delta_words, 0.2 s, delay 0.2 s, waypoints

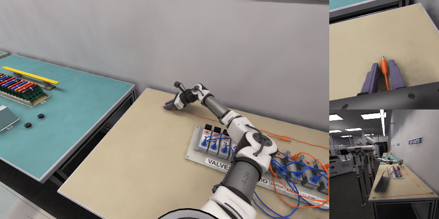R 12 577 644, -72 64 26, 35 0 94, 21. Base. Camera 592, 0 69 73, 100 0 0

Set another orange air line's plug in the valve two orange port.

R right 1 near 1 tipaway 0 close 19 B499500500
